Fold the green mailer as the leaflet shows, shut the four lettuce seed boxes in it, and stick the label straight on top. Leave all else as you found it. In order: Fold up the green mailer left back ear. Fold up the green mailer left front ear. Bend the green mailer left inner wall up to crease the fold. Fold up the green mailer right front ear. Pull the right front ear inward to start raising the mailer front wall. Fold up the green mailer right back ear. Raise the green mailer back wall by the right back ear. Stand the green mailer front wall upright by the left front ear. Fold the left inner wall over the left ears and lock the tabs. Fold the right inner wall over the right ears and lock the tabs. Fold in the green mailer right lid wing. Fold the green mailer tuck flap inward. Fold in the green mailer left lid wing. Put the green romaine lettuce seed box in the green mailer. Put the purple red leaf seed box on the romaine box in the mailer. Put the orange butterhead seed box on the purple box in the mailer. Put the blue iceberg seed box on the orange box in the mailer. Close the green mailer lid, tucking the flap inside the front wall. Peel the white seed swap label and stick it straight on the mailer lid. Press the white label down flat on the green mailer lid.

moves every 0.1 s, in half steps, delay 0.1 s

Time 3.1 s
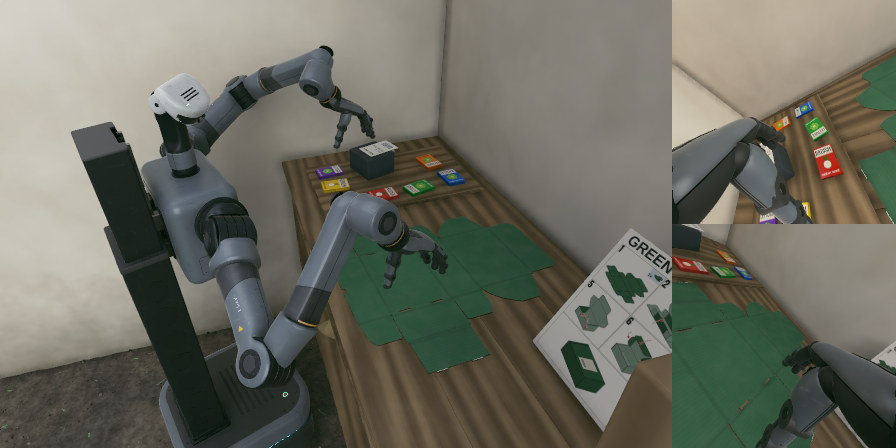C535 R530666436499600499584501554096t517487622i529606624m506607625r482607621e455681392 L505644562500600500416500446096t517513622i529394623m506393625r482393621e418620606

hold
R500496500 L500496500
R500490500e500490500 L500490500e500490500
R500480500e498478500 L500478500e500478500
R500468500e498468500 L500468500e500468500
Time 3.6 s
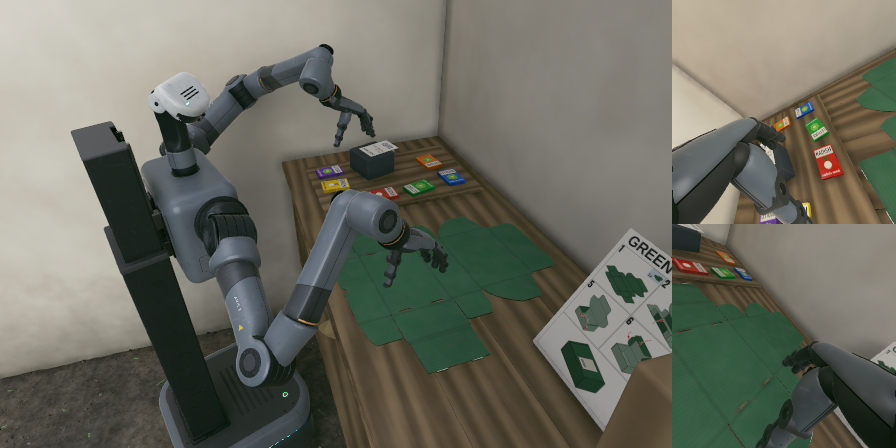C535 R530663436499600499584501554096t517487622i529606624m506607625r482607621e455678392 L505642562500600500416500446096t517513622i529394623m506393625r482393621e418618606

R498460500e500462500 L498460500e500462500
R498452500e504456500 L498452500e500456498
R500450500e506454499 L500450500e500456498
R500454500e504456500 L500456500e500458498
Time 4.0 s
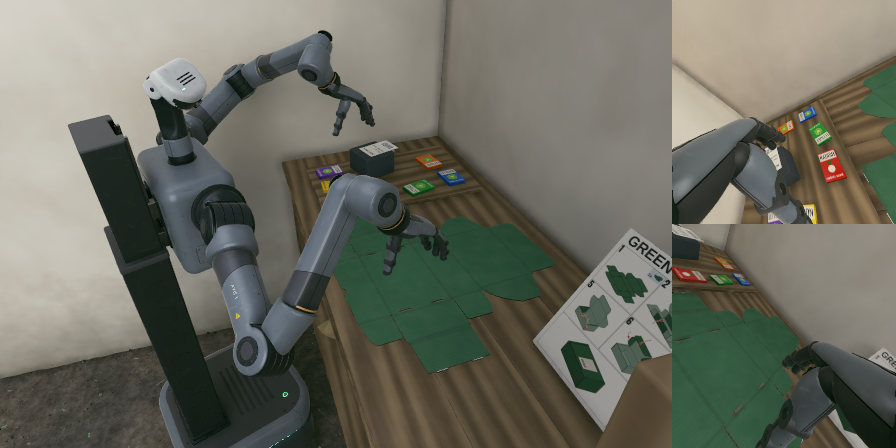C535 R530653436499600499584501554096t517487622i529606624m506607625r482607621e456669392 L505632562500600500416500446096t517513622i529394623m506393625r482393621e418609605

R500460500e500460500 L500460500e500460500
R500460500e500460500 L500460500e500460500
R500462500e500462500 L500462500e500462500
R500464500e500464500 L500464500e500464500
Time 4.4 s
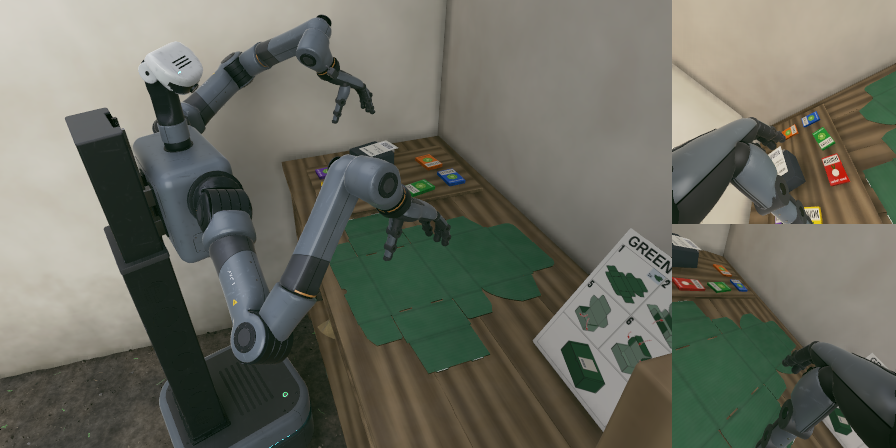C535 R530645436499600499584501554096t517487622i529606624m506607625r482607621e456660391 L505623562500600500416500446096t517513622i529394623m506393625r482393621e418600605

R500464500e500464500 L500464500e500464500
R500462500e500464500 L500462500e500462500
R498462500e498464500 L498464500e500462502
R498460500e498460500 L498460500e500460502
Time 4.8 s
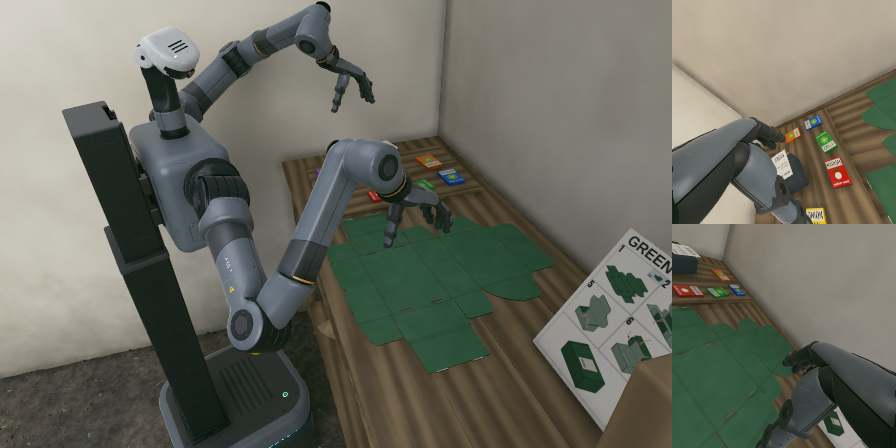C535 R530636436499600499584501554096t517487622i529606624m506607625r482607621e456652392 L505615562500600500416500446096t517513622i529394623m506393625r482393621e418592605

R500458500e500458500 L500458500e500458500
R500460500e500460500 L500460500e500460500
R500460500e500460500 L500460500e500460500
R500460500e498460500 L500460500e500460500
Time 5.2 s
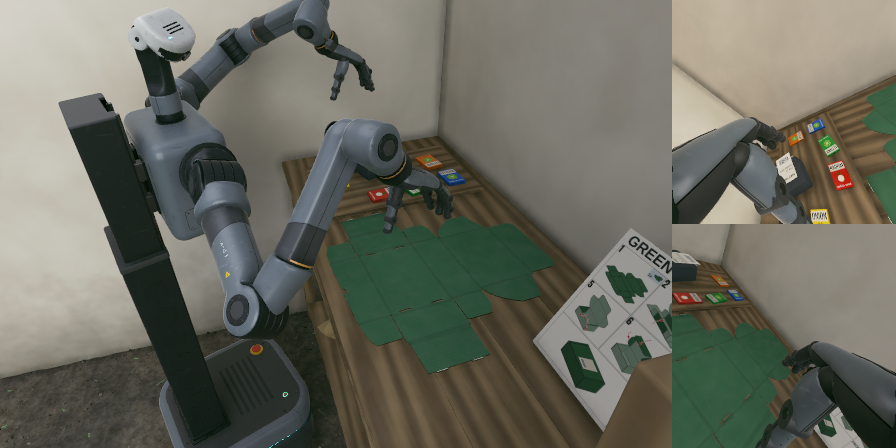C535 R530628436499600499584501554096t517487622i529606624m506607625r482607621e456644392 L505606562500600500416500446096t517513622i529394623m506393625r482393621e418583605

R500458500e500458500 L500458500e500458500
R498458500e500458500 L498458500e500458500
R498460500e498460500 L498460500e500458500
R500460500e498460500 L500460500e500460500
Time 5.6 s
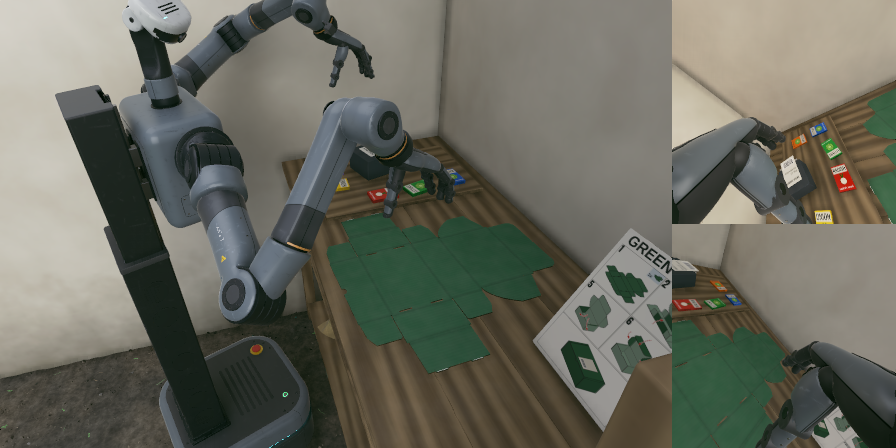C535 R530619436499600499584501554096t517487622i529606624m506607625r482607621e456634392 L504597562500600500416500446096t517513622i529394623m506393625r482393621e418574605

R500460502e500458500 L500460500e500460500
R500464502e498462500 L500464500e500462502
R500474500e492468501 L500474500e498466502
R500484500e494480501 L500484500e498478502
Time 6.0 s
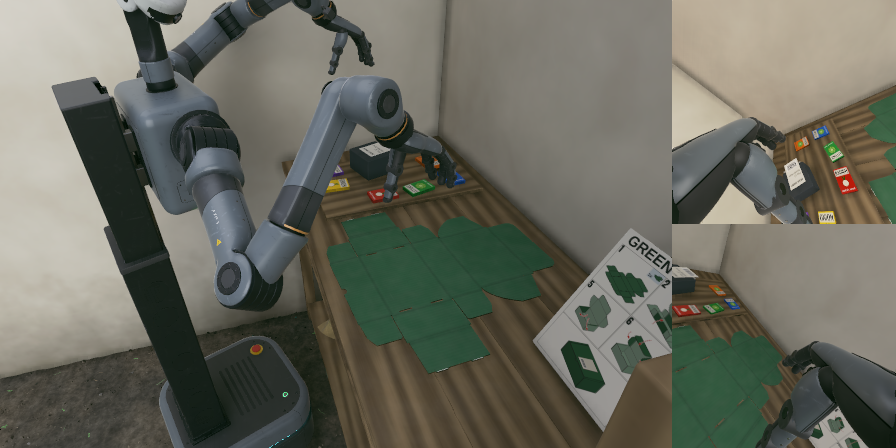C535 R530611436499600499584501554096t517487622i529606624m506607625r482607621e455626392 L505590562500600500416500446096t517513622i529394623m506393625r482393621e418566606

hold
hold
hold
B500500498
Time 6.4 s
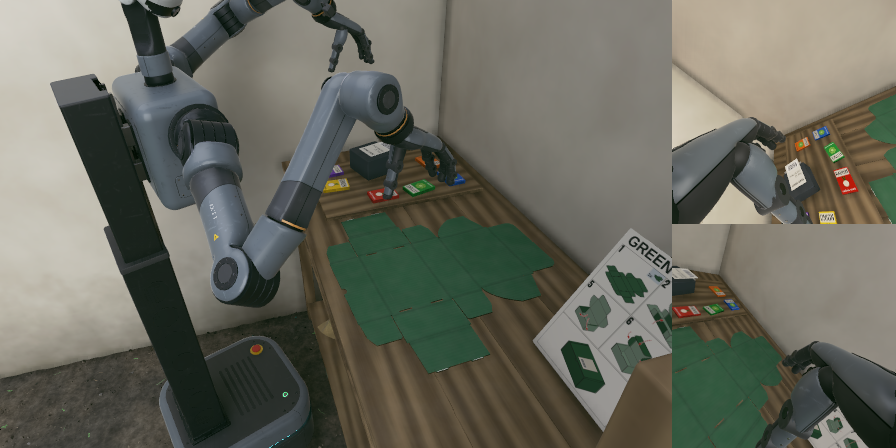C535 R530611436499600499584501554096t517487622i529606624m506607625r482607621e455626392 L505589562500600500416500446096t517513622i529394623m506393625r482393621e418565606

B500500494
B500500487
B500500480
B500500474
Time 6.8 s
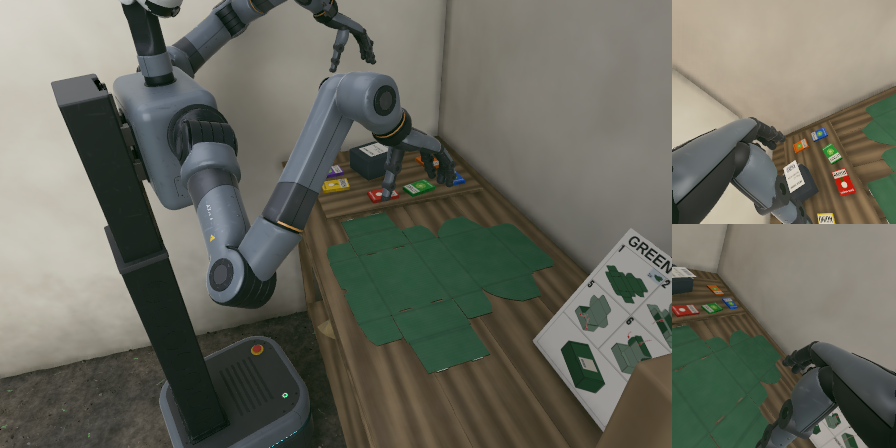C535 R528610432499600499586501552096t517487622i529606623m506607625r482607621e452625390 L507589558500600500414500449096t517513622i529394623m506393625r482393621e421565605

R500500496 B500500469
B500500464
B500500459
L500500498 B500500454
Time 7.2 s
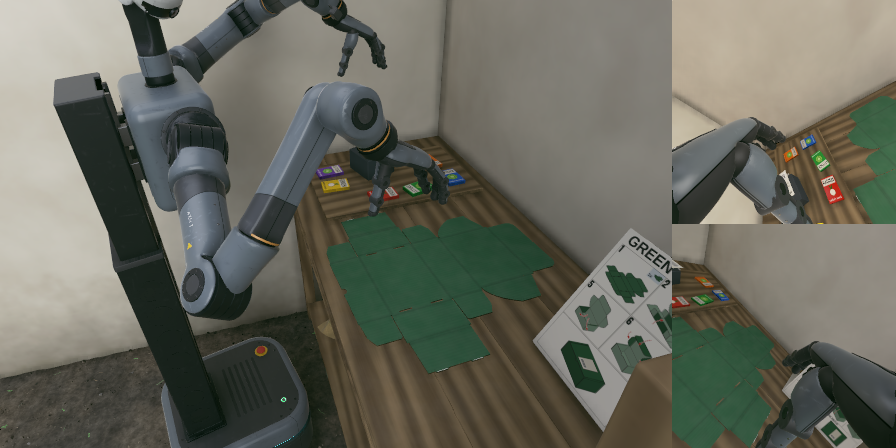C535 R521611417499600499591501542096t517487622i529606623m506607625r482607621e441626384 L513589546500600500409500458096t517513622i529394623m506393625r482393621e433565601

B500500449
R498500498 B500500445
L500498498 B500500440
B500500436
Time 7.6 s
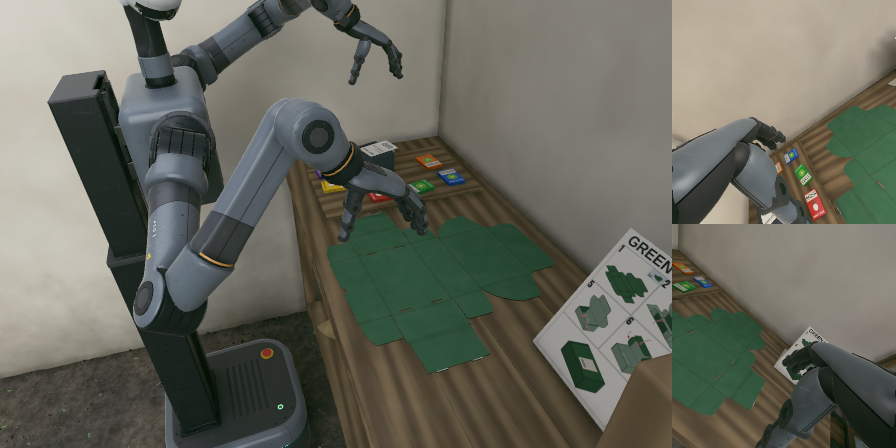C535 R507611397499600500596501527096t517487622i529606623m506607625r482607621e422626377 L520589524500600500404500474096t517513622i529394623m506393625r482393621e450565592

B500500431
B500500428
B500500425
B500500422
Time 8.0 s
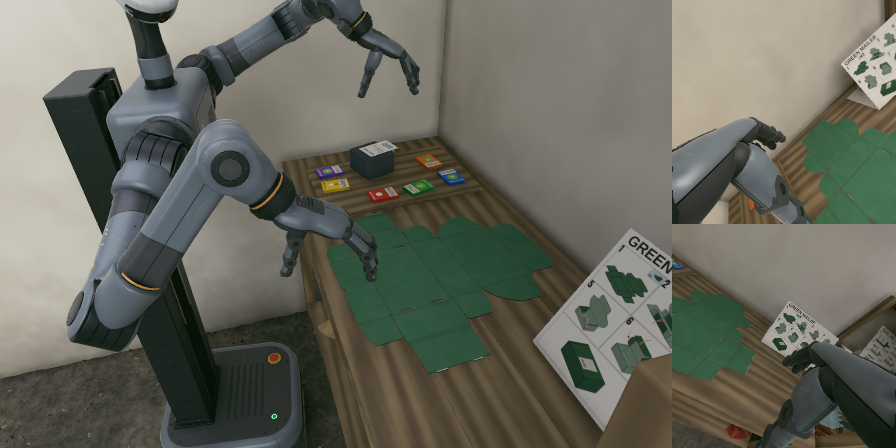C535 R484611374499600500600501506096t517487622i529606623m506607625r482607621e397626372 L524589496500600500400500495096t517513622i529394623m506393625r482393621e470565577

R498498498 B500500419
B500500417
B500500415
B500500414
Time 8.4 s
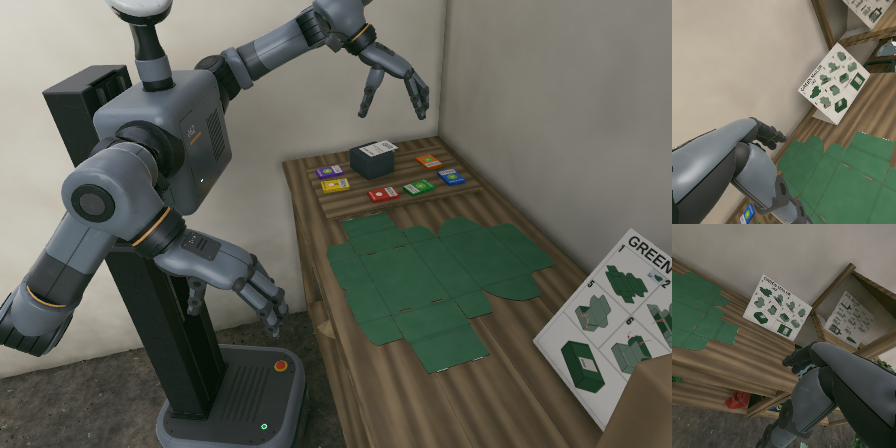C535 R453610354499600500598501482096t517487622i529606623m506607625r482607621e368626374 L521589463500600500402500519096t517513622i529394623m506393625r482393621e488565554

B500500413
B500500413
B500500413
B500500413
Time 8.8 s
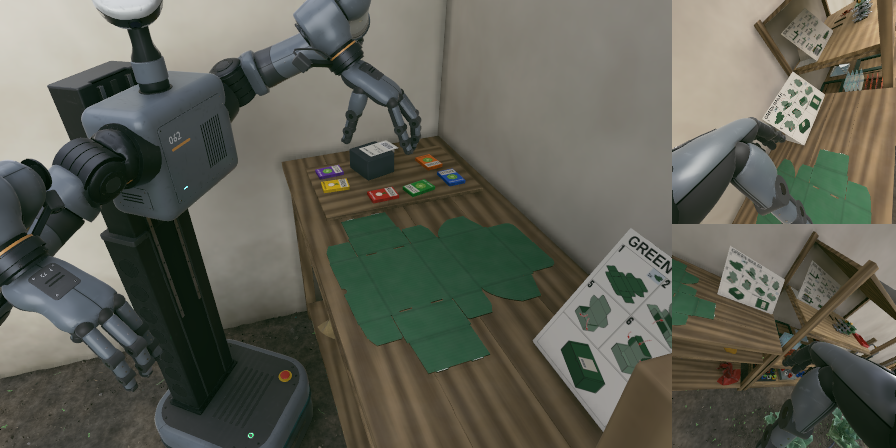C535 R420610343499600500592501460096t517487622i529606623m506607625r482607621e345626380 L511589433500600500409500541096t517513622i529394623m506393625r482393621e499565534

B500500414
B500500415
B500500417
B500500419
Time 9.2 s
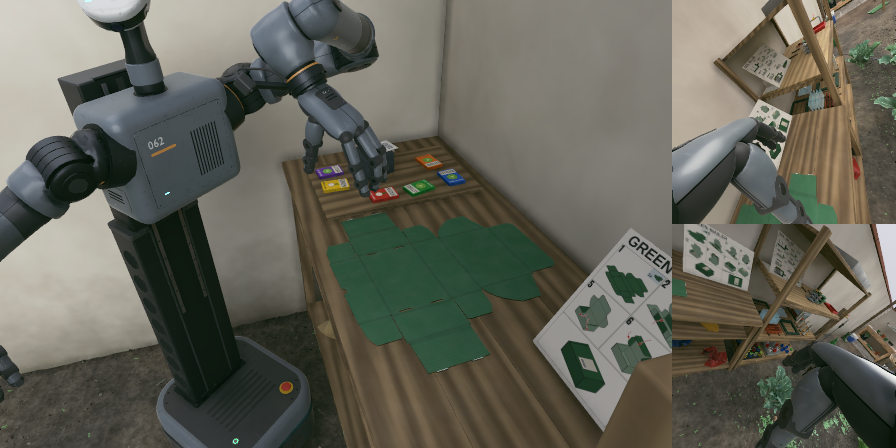C535 R381610340499600500578501438096t517487622i529606623m506607625r482607621e318626395 L492589404500600500422500563096t517513622i529394623m506393625r482393621e506565504

B500500422
B500500424
B500500428
B500500431
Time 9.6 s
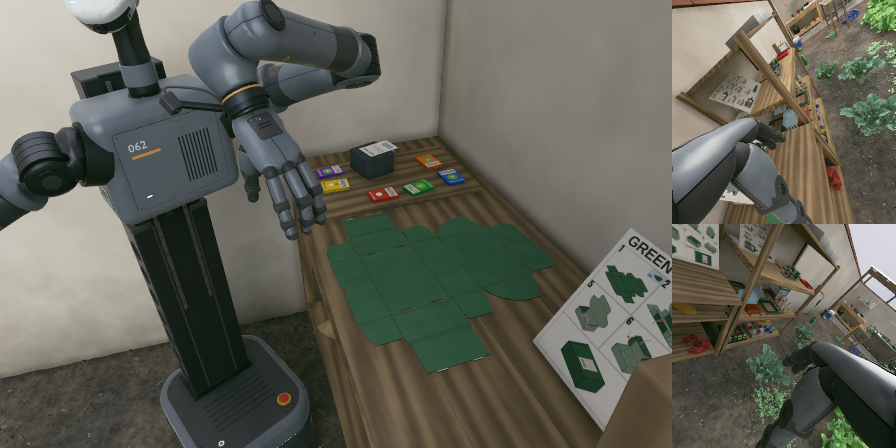C535 R342610347499600501560501420096t517487622i529606623m506607625r482607621e294626419 L466589381500600500441500581096t517513622i529394623m506393625r482393621e504565470

B500500435
R502500500 B500500439
B500500443
B500500448
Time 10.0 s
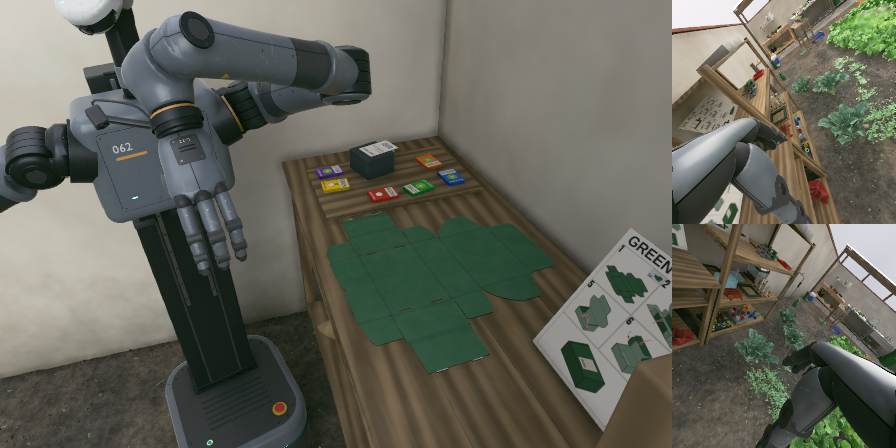C535 R316611358500600501544501410096t517487622i529606623m506607625r482607621e282626438 L444589368500600500457500590096t517513622i529394623m506393625r482393621e498565449

B500500453
B500500459
B500500464
B500500469
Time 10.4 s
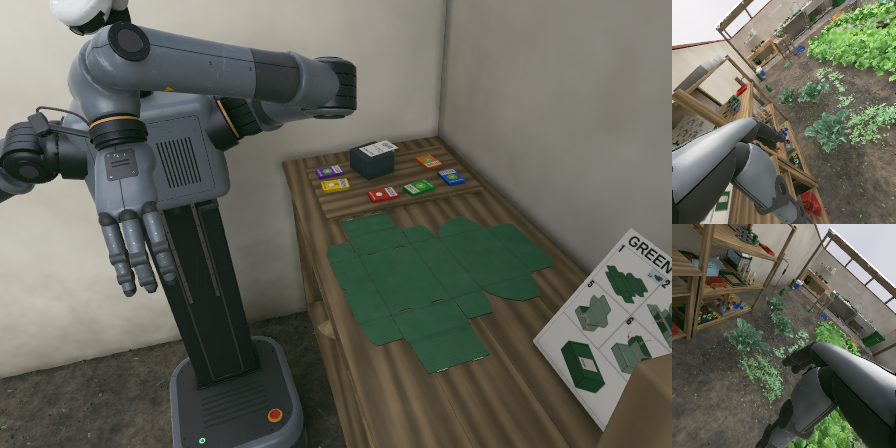C535 R300611369500600501532501405096t517487622i529606623m506607625r482607621e276626452 L428589362500600500469500595096t517513622i529394623m506393625r482393621e492565435

R504500500 L504500502 B500500475
B500500481
B500500487
R502498500 B500500492
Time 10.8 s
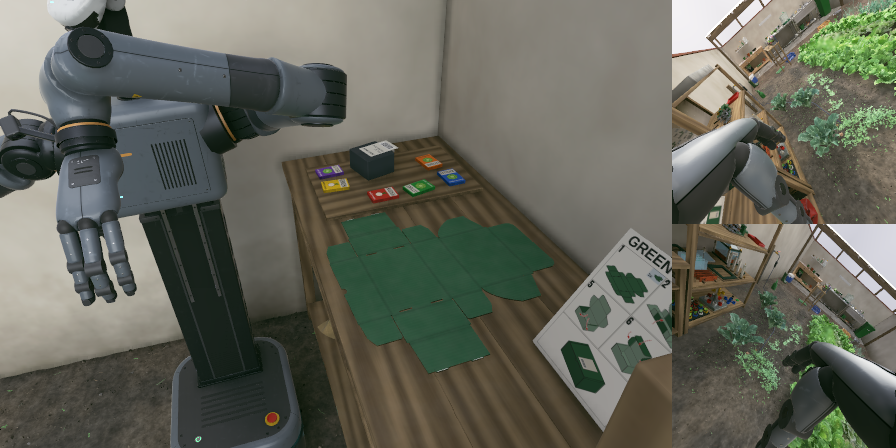C535 R293611374500600501526501404096t517487622i529606623m506607625r482607621e274626458 L421589360500600500474500597096t517513622i529394623m506393625r482393621e489565430

L502500500 B502500497
B509500500
B520500501
B532500501
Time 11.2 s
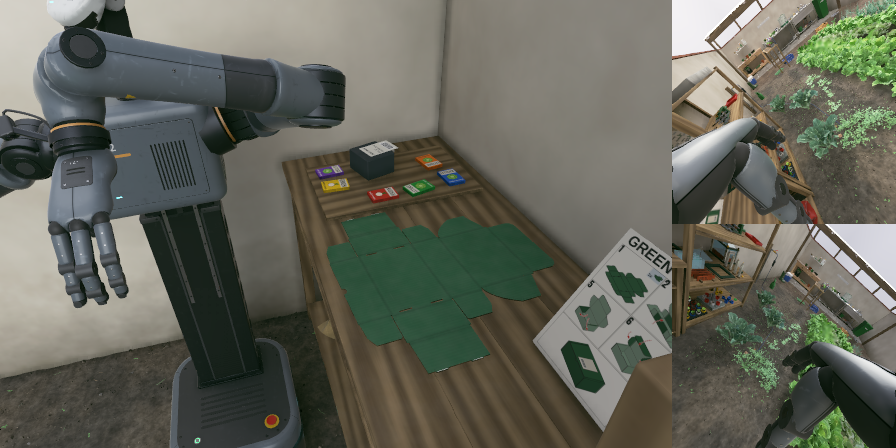C535 R293610373500600500525500403096t517487622i529606623m506607625r482607621e274626456 L420588358500600500475500597096t517513622i529394623m506393625r482393621e489565425

B543500500
B552500500
B559500500
B563500500
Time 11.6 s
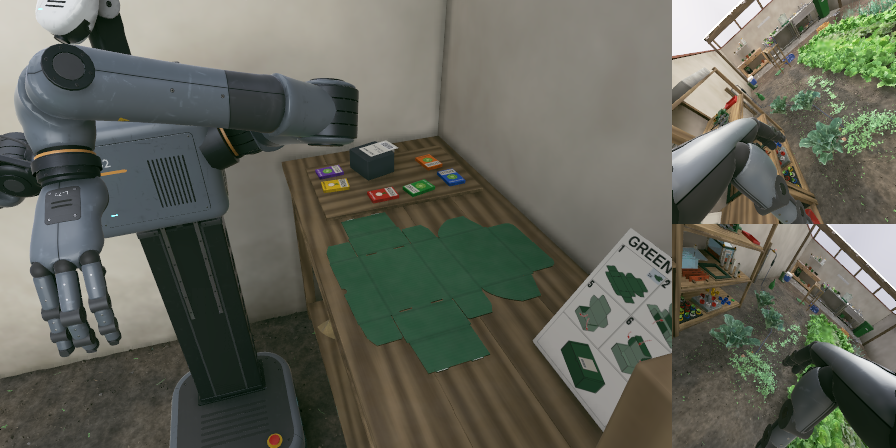C535 R298610351500600501525501403096t517487622i529606623m506607625r482607621e280626435 L426589335500600500475500597096t517513622i529394623m506393625r482393621e495565404

B565500499
B565500499
B563500499
R500500500 B558500500
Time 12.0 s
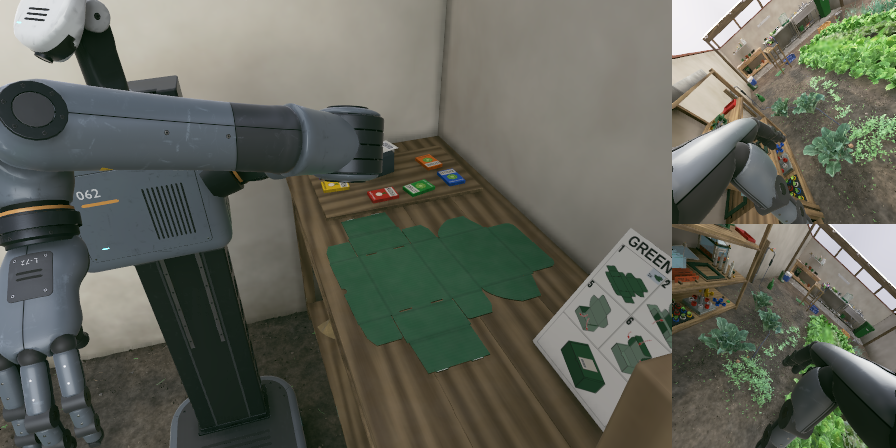C535 R305611323500600501525501403096t517487622i529606623m506607625r482607621e286625409 L433589308500600500476500597096t517513622i529394623m506393625r482393621e501565377

B551500500
B543500500
B533500500
B521500500
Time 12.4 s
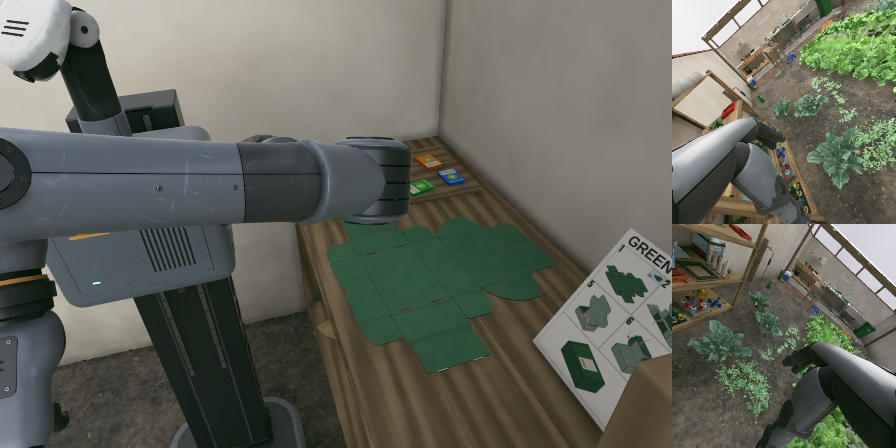C535 R310611304500600501525501403096t517487622i529606623m506607625r482607621e291625390 L438590289500600501476499597096t517513622i529394623m506393625r482393621e506565358

B509500500
B501500502
B499500508
B500500516
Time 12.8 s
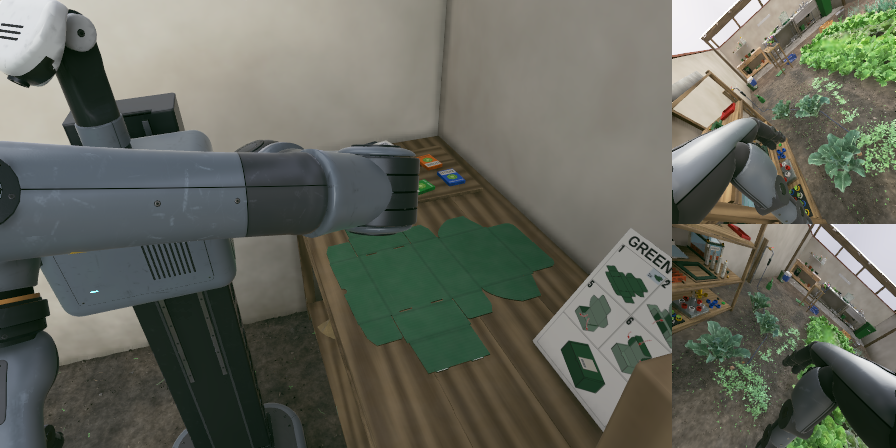C535 R311610303500600501526501403096t517487622i529606623m506607625r482607621e292625387 L438589288500600500475500597096t517513622i529394623m506393625r482393621e507565357

B500500524
R505502493 B500500530
L506502497 B500500535
R502498502 L502498504 B500500541
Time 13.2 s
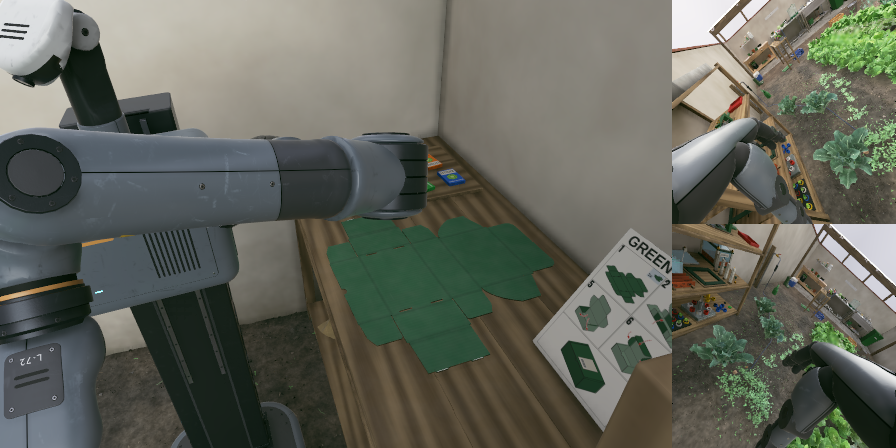C535 R322611294500600501534501406096t517487622i529606623m506607625r482607621e295626377 L450590290500600500467500594096t517513622i529394623m506393625r482393621e512565365

B500500546
B500500551
B500500556
R502500498 B500500561
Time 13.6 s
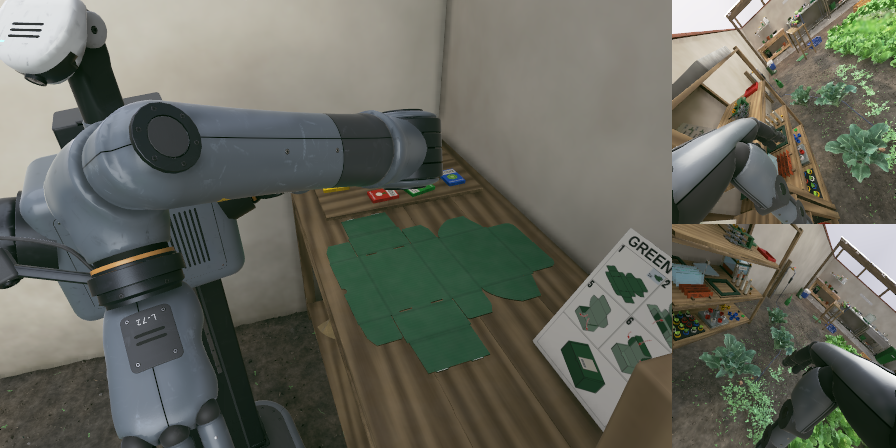C535 R341611283500600501548501412096t517487622i529606623m506607625r482607621e303625361 L468589299500600500453500588096t517513622i529394623m506393625r482393621e519565382

L502500502 B500500566
R502498502 B500500571
B499500574
L502500502 B499500578
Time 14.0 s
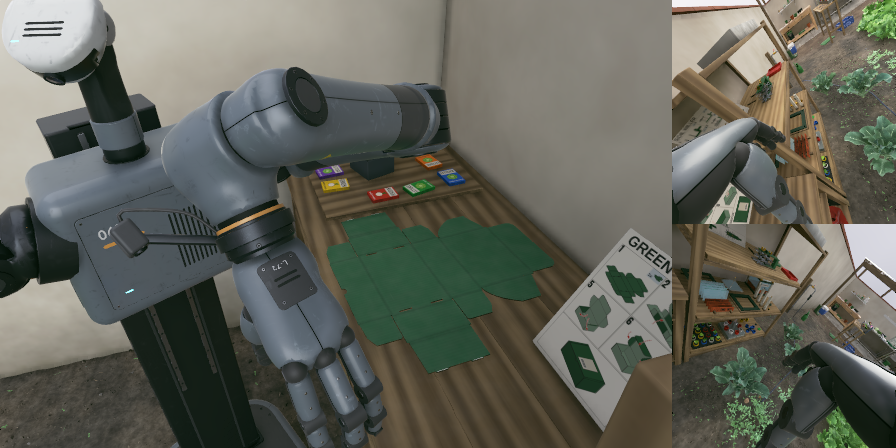C535 R371611272499600501565501424096t517487622i529606623m506607625r482607621e317625340 L492589314500600500436500577096t517513622i529394623m506393625r482393621e524565406

B500500580
B500500583
B500500584
B500500586
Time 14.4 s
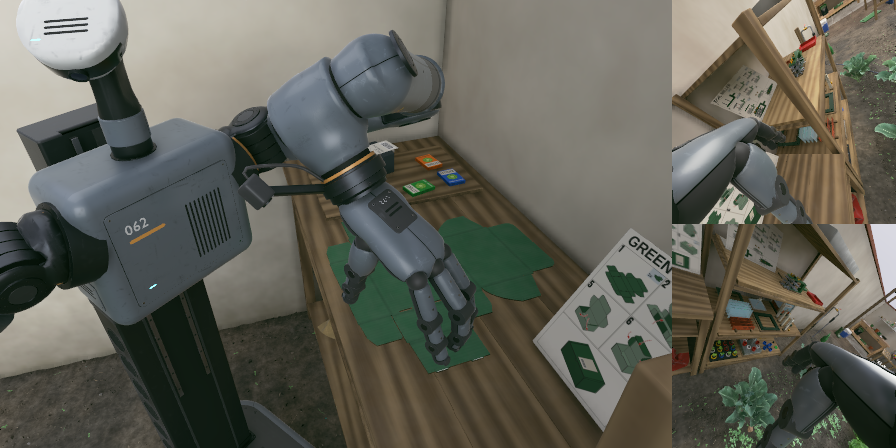C535 R408611268499600500581501442096t517487622i529606623m506607625r482607621e338625321 L515589338500600500419500559096t517513622i529394623m506393625r482393621e524565435

L500498502 B500500587
B500500587
B500500586
B500500585
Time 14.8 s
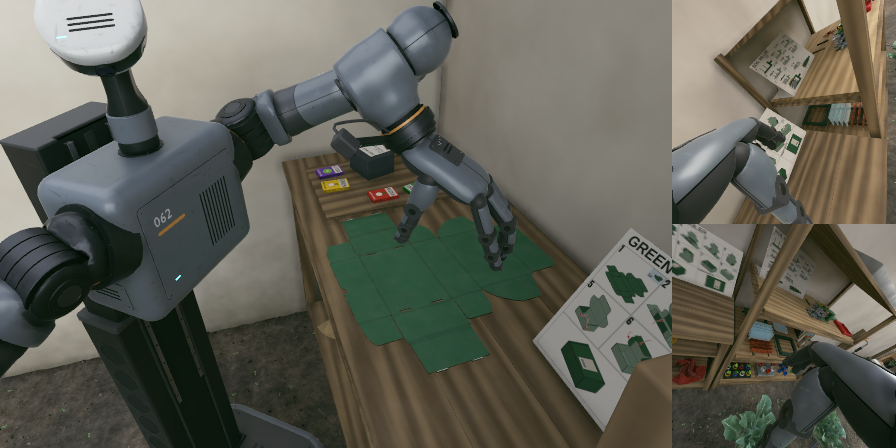C535 R447610273499600500593501464096t517487622i529606623m506607625r482607621e366625307 L533589368500600500407500536096t517513622i529394623m506393625r482393621e516565464

B499500584
B499500583
B500500580
B500500577
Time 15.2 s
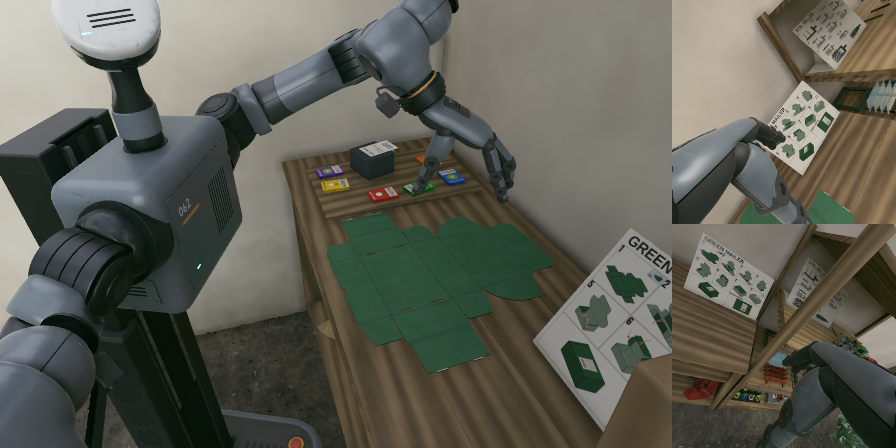C535 R481610287499600500599501488096t517487622i529606623m506607625r482607621e395625300 L541589401500600500401500512096t517513622i529394623m506393625r482393621e502565490

B500500574
B500500571
B500500566
B500500561
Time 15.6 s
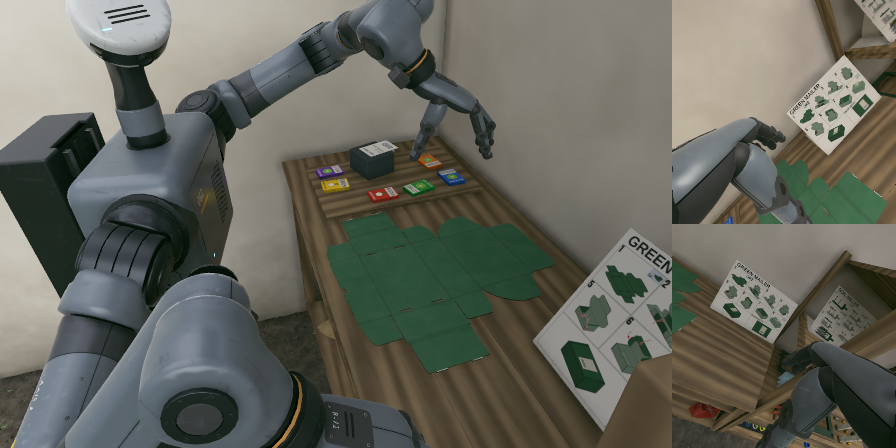C535 R508611306499600500600501510096t517487622i529606623m506607625r482607621e421625300 L542589430500600500400500491096t517513622i529394623m506393625r482393621e485565508

L498500498 B500500557
B500500552
B500500546
R498500498 B500500539
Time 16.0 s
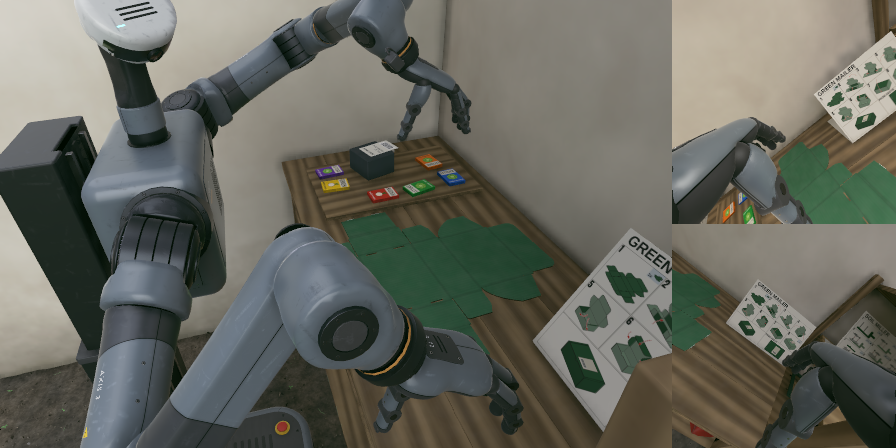C535 R524610323499600500597501526096t517487622i529606623m506607625r482607621e439625304 L539589451500600500403500475096t517513622i529394623m506393625r482393621e470565519

L500498498 B500500534
B500500528
B500500522
B500500515
